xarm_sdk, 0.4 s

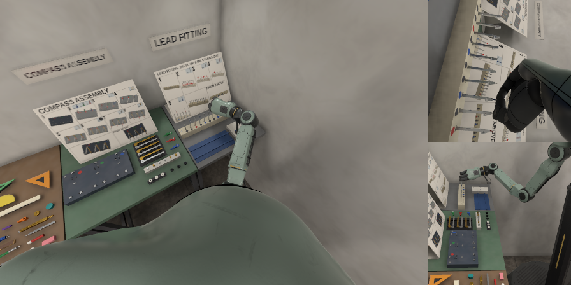R 758 167 917, 84 30 -45, -20 95 25, 0, tips 22 48 129, 25 62 130, 8 53 82, -14 50 73. Base. Head 14 56. Camera 99 17 1531, 54 14 -83, 25 -97 0
arm.set_servo_cartesian([758.1, 166.6, 916.7, 150.9, 58.7, 166.4])
arm.set_gripper_position(0)
arm.move_thumb(21.7, 48.5, 128.6)
arm.move_index(25.2, 62.0, 130.3)
arm.move_middle(8.2, 53.0, 81.6)
arm.move_ring(-13.6, 49.7, 72.9)
base.move(0.0, 0.0, 0.0)
head.move(14.3, 56.2)

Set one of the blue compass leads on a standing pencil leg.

arm.set_servo_cartesian([753.8, 164.5, 918.1, 125.9, 68.0, 143.1])
arm.set_gripper_position(4)
arm.move_thumb(22.7, 52.5, 126.6)
arm.move_index(25.8, 59.6, 128.9)
arm.move_middle(8.2, 53.0, 80.1)
arm.move_ring(-13.6, 50.2, 71.4)
base.move(0.3, 0.0, 0.0)
